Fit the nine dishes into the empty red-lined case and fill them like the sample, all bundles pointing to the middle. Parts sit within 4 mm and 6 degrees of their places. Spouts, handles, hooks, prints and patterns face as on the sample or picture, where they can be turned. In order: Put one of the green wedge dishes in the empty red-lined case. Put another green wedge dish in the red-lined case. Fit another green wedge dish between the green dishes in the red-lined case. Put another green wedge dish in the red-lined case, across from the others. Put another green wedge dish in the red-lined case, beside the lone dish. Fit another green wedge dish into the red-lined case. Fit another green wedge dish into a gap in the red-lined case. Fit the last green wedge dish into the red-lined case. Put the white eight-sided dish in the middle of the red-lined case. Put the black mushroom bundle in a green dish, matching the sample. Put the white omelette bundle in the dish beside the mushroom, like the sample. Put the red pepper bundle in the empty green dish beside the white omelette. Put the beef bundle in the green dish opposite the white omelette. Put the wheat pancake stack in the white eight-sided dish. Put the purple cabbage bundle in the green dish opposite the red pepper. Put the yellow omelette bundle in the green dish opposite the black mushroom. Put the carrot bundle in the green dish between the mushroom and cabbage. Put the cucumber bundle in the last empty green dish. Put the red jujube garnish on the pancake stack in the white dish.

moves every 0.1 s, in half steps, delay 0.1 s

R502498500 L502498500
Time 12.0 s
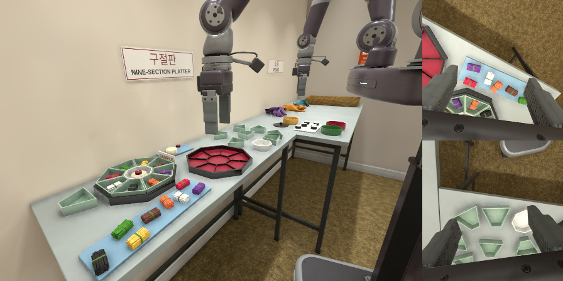C520 R606528492501600499466499406094e625407472 L502533369500600500466500406094e553428364

B503502498
B510506494
B519511488
B528516482
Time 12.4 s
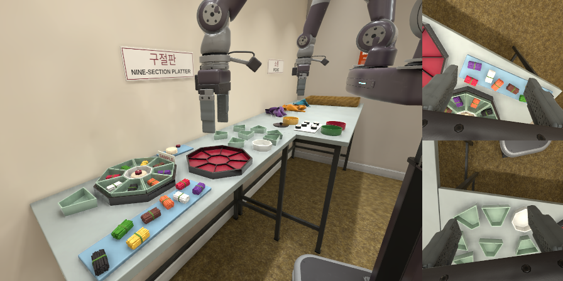C520 R604528492500600499464499407094e621407472 L498532371500600500464500407094e547428365

B537520476
B544524472
B550527468
B554529465
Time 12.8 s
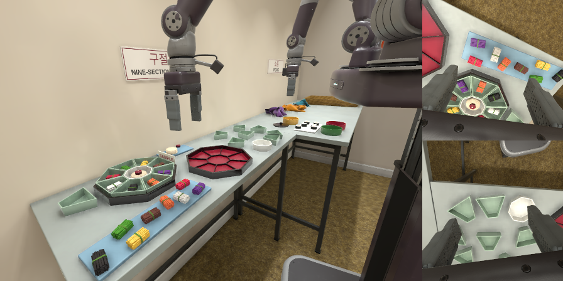C520 R590528492501600499456499410094e606407471 L474533380500600500456500410094e524428370

B556531464
B557531463
B557530464
B554529466
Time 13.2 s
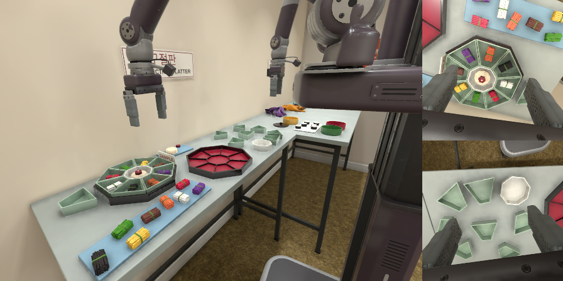C520 R572528494501600499446500416094e586407471 L444533396500600500446500416094e493428381

B549527468
B544524471
B537520476
B529516481
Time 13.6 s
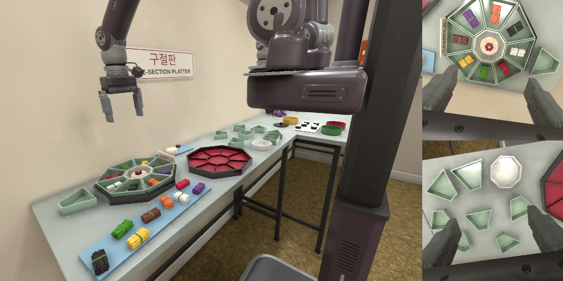C520 R558528498501600499439500421094e571406473 L422533411501600500439500421094e470428391

B520512487
B511506493
hold
hold
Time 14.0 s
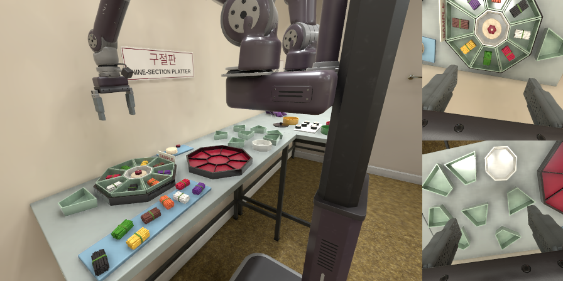C520 R554528499501600499437500422094e567406474 L416533416501600500437500422094e463427395

hold
hold
hold
hold
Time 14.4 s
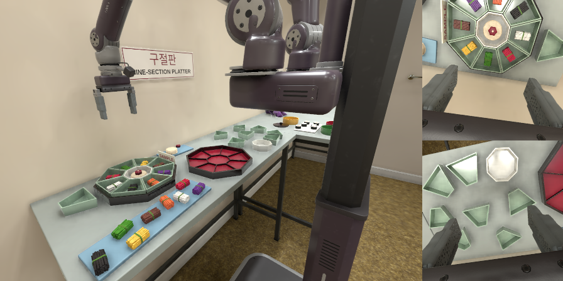C520 R555528499500600499437499422094e567407474 L417533416500600500437500422094e463428395

hold
hold
hold
hold
